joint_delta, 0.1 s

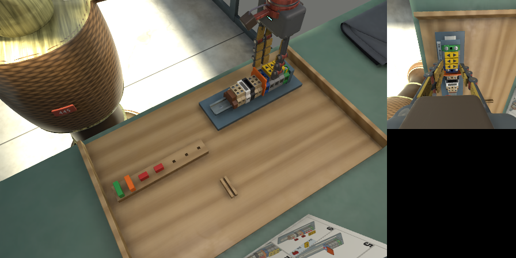R joints -62 26 32 80 -3 39 -37, 331 551 108, 4 1 -100, 98 19 4, 45. Torso joints 261. Camera 738 235 644, -48 12 -87, 33 94 -5

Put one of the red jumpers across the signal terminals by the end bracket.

R501501500499501501499502
